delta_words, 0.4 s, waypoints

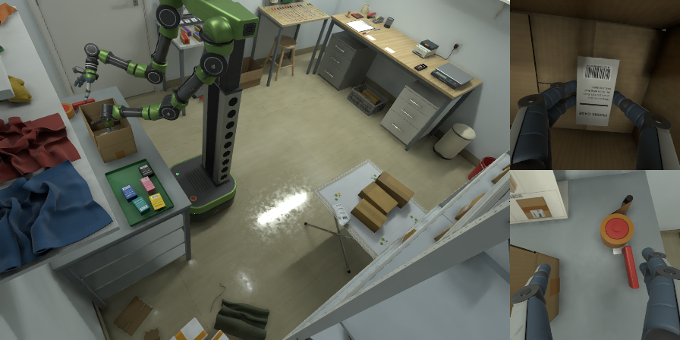R -826 1142 1365, -47 82 -34, -59 0 81, 126, tips 0 -75 145, 12 74 146, -12 74 147. L -658 1306 1211, -6 100 -4, -59 0 81, 44, tips 0 31 145, 12 -31 146, -12 -31 146. Base. Camera 1333, 13 77 62, 99 -16 0

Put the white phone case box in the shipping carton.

R right 0 tipaway 0t500499500i500499500m500500500 L right 0 open 9t500505500i500494500m500494500 B500500500
